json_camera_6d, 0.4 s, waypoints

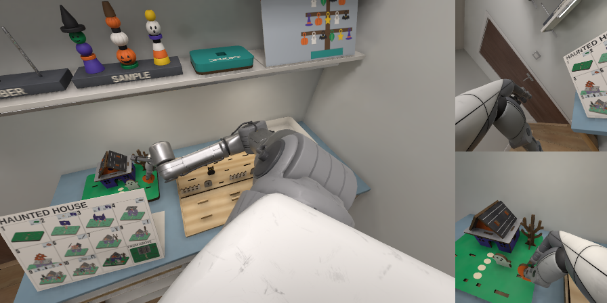R -361 111 798, -39 81 43, -28 -55 79, 0, tips 17 44 134, 18 59 135, 7 49 68, -11 47 60. L -584 456 295, -40 42 81, 75 66 2, 104, tips 9 10 133, 25 -112 135, 6 -113 135, -11 -113 131. Base. Head -58 47. Camera 1570, 0 -68 -73
{"right": {"position": [-0.361, 0.111, 0.798], "rotation": [-0.876, -0.185, -0.445, -0.283, -0.549, 0.786], "gripper": 0.000, "thumb": [0.017, 0.044, 0.134], "index": [0.018, 0.059, 0.135], "middle": [0.007, 0.049, 0.068], "ring": [-0.011, 0.047, 0.060]}, "left": {"position": [-0.584, 0.456, 0.295], "rotation": [0.532, -0.617, 0.580, 0.748, 0.663, 0.020], "gripper": 0.104, "thumb": [0.009, 0.010, 0.133], "index": [0.025, -0.112, 0.135], "middle": [0.006, -0.113, 0.135], "ring": [-0.011, -0.113, 0.131]}, "base": [0.000, 0.000, 0.000], "head": [-1.014, 0.821]}

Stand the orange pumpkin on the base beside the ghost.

{"right": {"position": [-0.386, 0.132, 0.820], "rotation": [-0.882, -0.188, -0.432, -0.281, -0.526, 0.803], "gripper": 0.001, "thumb": [0.020, 0.074, 0.119], "index": [0.023, 0.031, 0.120], "middle": [0.007, 0.048, 0.068], "ring": [-0.011, 0.046, 0.060]}, "left": {"position": [-0.584, 0.456, 0.294], "rotation": [0.532, -0.618, 0.579, 0.748, 0.663, 0.020], "gripper": 0.104, "thumb": [0.009, 0.010, 0.133], "index": [0.025, -0.112, 0.135], "middle": [0.006, -0.113, 0.135], "ring": [-0.011, -0.113, 0.131]}, "base": [0.000, 0.000, 0.000], "head": [-1.005, 0.820]}
